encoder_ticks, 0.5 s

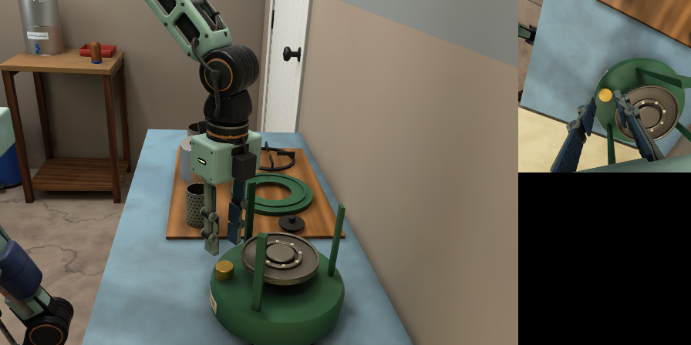R joints 2 42 -21 95 19 46 20, 536 -155 137, 0 0 -100, 78 62 0, 37. Torso joints 395. Base. Camera 497 -784 568, 13 89 -44, 99 -11 7
2070,2528,1811,3129,2265,2574,2280,37,395,0,0,2048

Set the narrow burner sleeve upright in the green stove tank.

2067,2516,1806,3125,2258,2592,2285,77,395,0,0,2048
